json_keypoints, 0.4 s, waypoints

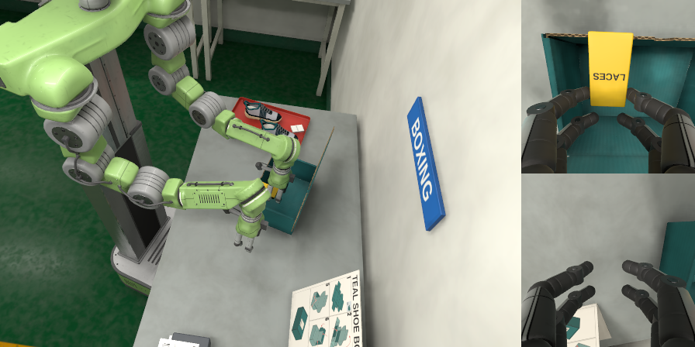R 499 -112 971, 0 0 -100, -1 100 0, 36, tips 18 -26 147, 18 26 147, -18 26 147, -18 -26 147. L 510 119 922, 0 1 -100, -1 100 1, 41, tips 18 28 146, 18 -28 146, -18 -20 145, -18 20 145. Base. Camera 667 -595 2014, -18 57 -80, 92 39 7
{"right": {"points": [498.5, -111.6, 1090.5, 499.3, -139.6, 970.6, 498.4, -84.0, 970.5], "thumb": [18.3, -25.9, 146.7], "index": [18.4, 25.7, 146.7], "middle": [-18.4, 26.0, 147.0], "ring": [-18.4, -25.9, 146.9]}, "left": {"points": [509.5, 117.7, 1041.5, 509.6, 148.9, 921.7, 510.3, 88.4, 921.3], "thumb": [18.5, 28.0, 146.4], "index": [18.4, -28.5, 146.3], "middle": [-18.4, -19.7, 144.7], "ring": [-18.4, 20.2, 144.6]}, "base": [0.0, 0.0, 0.000]}

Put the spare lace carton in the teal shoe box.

{"right": {"points": [498.8, -111.5, 1090.4, 499.5, -139.9, 970.5, 498.7, -83.9, 970.3], "thumb": [18.3, -26.1, 146.7], "index": [18.4, 26.4, 146.9], "middle": [-18.4, 26.2, 147.2], "ring": [-18.4, -25.9, 147.0]}, "left": {"points": [512.4, 117.5, 988.3, 513.1, 141.2, 868.5, 513.7, 95.4, 868.2], "thumb": [18.4, 22.0, 145.1], "index": [18.4, -19.7, 144.6], "middle": [-18.4, -19.8, 144.4], "ring": [-18.4, 19.9, 144.5]}, "base": [-0.1, -0.1, 0.000]}
